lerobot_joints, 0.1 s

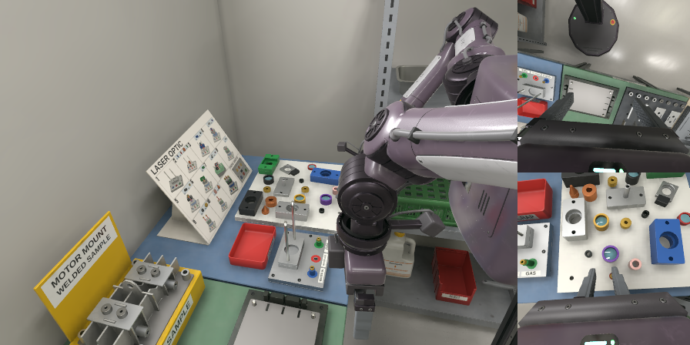R joints 63 110 -119 124 -5 -22 -90, 303 -448 60, 49 -8 -87, -15 -99 0, 28. L joints 150 34 -129 139 -54 31 -172, 323 130 304, 0 0 -100, 0 100 0, 110. Torso joints 830. Base. Camera 387 491 782, 15 -82 -56, -99 -12 -9
{"right_j1.pos": 62.7, "right_j2.pos": 109.9, "right_j3.pos": -118.6, "right_j4.pos": 124.0, "right_j5.pos": -5.3, "right_j6.pos": -21.6, "right_j7.pos": -90.4, "right_grip.pos": 26, "left_j1.pos": 149.9, "left_j2.pos": 33.8, "left_j3.pos": -129.2, "left_j4.pos": 138.5, "left_j5.pos": -54.2, "left_j6.pos": 31.2, "left_j7.pos": -172.3, "left_grip.pos": 100, "t1.pos": 830.0, "forward.pos": 0.0, "left.pos": 0.0, "turn_left.pos": 0.0}

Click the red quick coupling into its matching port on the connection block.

{"right_j1.pos": 62.0, "right_j2.pos": 111.1, "right_j3.pos": -118.0, "right_j4.pos": 122.3, "right_j5.pos": -5.4, "right_j6.pos": -19.2, "right_j7.pos": -90.1, "right_grip.pos": 26, "left_j1.pos": 149.9, "left_j2.pos": 33.8, "left_j3.pos": -129.3, "left_j4.pos": 138.5, "left_j5.pos": -54.2, "left_j6.pos": 31.2, "left_j7.pos": -172.4, "left_grip.pos": 100, "t1.pos": 829.9, "forward.pos": -0.1, "left.pos": -0.1, "turn_left.pos": 0.0}
